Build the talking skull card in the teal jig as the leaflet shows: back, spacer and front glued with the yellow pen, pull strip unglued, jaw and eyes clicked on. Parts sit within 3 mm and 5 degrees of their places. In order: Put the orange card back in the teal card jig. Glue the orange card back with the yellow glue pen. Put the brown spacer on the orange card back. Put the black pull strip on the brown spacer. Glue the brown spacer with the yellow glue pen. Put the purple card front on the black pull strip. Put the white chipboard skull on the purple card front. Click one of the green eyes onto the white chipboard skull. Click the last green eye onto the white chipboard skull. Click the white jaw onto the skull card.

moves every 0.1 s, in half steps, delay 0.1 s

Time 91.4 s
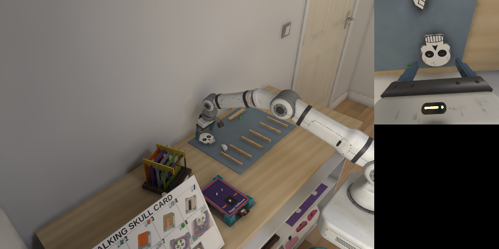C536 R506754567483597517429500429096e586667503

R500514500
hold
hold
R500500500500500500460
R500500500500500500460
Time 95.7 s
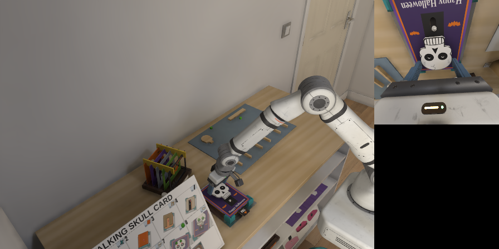C536 R517750471483597518427500431078e591626452

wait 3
R497502500
R496504501
R497510500
R500512500
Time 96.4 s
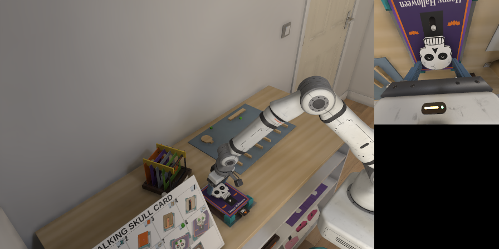C536 R516750471483597518427500431078e591627453

R500514500
R500514500
hold
hold
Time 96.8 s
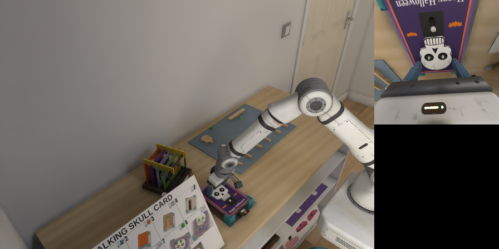C536 R516753471483597518427500431078e589628453

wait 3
R500502500502500499513
hold
R500502500500500500500
hold
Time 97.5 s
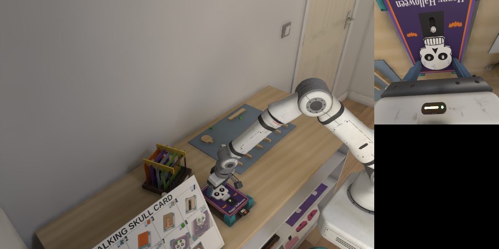C536 R516753471483597518427501431084e589628453

hold
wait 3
R500488500
R501474504
R509456526
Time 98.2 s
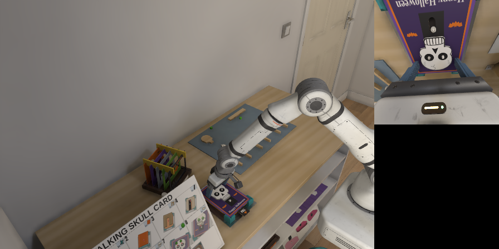C536 R516753471483597518427500431091e589628453

R517448554499500498460
R527458583499500498460
R532476599499500498460
R538492608497500497460
